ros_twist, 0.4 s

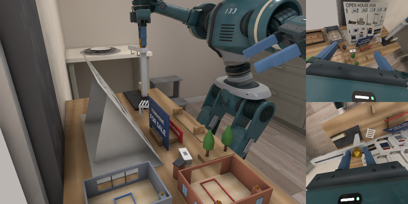R 453 -47 287, -1 2 -100, 14 99 2, 38. L 356 431 302, 69 -48 -54, -55 -84 3, 110. Base. Camera 722 765 394, -33 -86 -40, -93 36 -1

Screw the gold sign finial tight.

right_twist: {linear: {x: 0.001, y: -0.001, z: 0.000}, angular: {x: 0.01, y: -0.01, z: 1.92}}
right_gripper: {position: 0.000}
left_twist: {linear: {x: 0.000, y: 0.000, z: 0.000}, angular: {x: 0.00, y: 0.00, z: 0.00}}
left_gripper: {position: 0.110}
cmd_vel: {linear: {x: 0.000, y: 0.000}, angular: {z: 0.000}}
